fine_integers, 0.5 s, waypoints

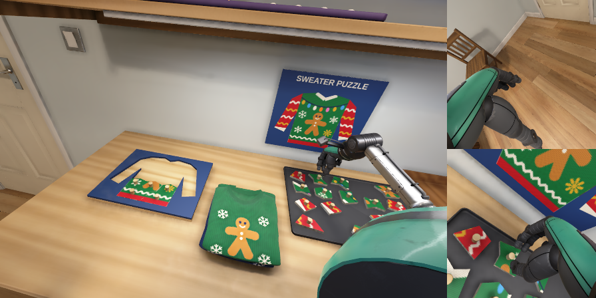R 363 -710 57, 0 0 -100, 71 -70 0, 22, tips 16 28 124, 24 65 126, 6 66 126, -10 40 66, -22 39 59. L 300 520 166, 1 -1 -100, -91 -41 0, 96, tips 15 12 123, 21 -106 124, 4 -106 125, -13 -107 122, -28 -104 102. Base. Head -34 27. Camera 141 -51 495, 66 -50 -56, -55 -83 8
36259,-70953,5695,29006,12066,69,2185,1555,2828,12437,2371,6465,12570,605,6562,12562,-988,3999,6580,-2170,3901,5924,29980,52014,16643,26376,-16979,177,9600,1512,1200,12309,2108,-10568,12423,400,-10622,12529,-1250,-10688,12155,-2812,-10443,10218,0,0,0,-5951,4694

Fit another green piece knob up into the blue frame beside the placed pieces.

36577,-70994,3081,29006,12066,70,1668,1555,3128,12337,2371,6165,12470,605,6362,12462,-993,3991,6582,-2145,3951,5869,29990,52020,16639,26376,-16979,178,9600,1511,1200,12309,2107,-10568,12423,400,-10622,12529,-1250,-10688,12155,-2812,-10443,10218,3,-1,1,-5947,4695
